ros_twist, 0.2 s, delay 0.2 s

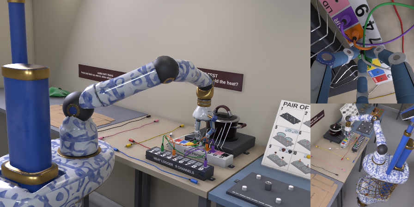R 513 -306 86, 0 0 -100, -38 92 0, 14, tips 0 -15 147, 12 8 146, -13 8 146. Base. Camera -822 -814 590, 84 48 -24, 50 -87 4

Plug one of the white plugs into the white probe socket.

twist: {linear: {x: 0.020, y: 0.033, z: 0.180}, angular: {x: 0.00, y: 0.02, z: -0.89}}
gripper: {position: 0.013}
thumb: {thumb_x: 0.000, thumb_y: 0.000, thumb_z: 0.000}
index: {index_x: 0.000, index_y: 0.000, index_z: 0.000}
middle: {middle_x: 0.005, middle_y: -0.004, middle_z: 0.000}
cmd_vel: {linear: {x: 0.000, y: 0.000}, angular: {z: 0.00}}
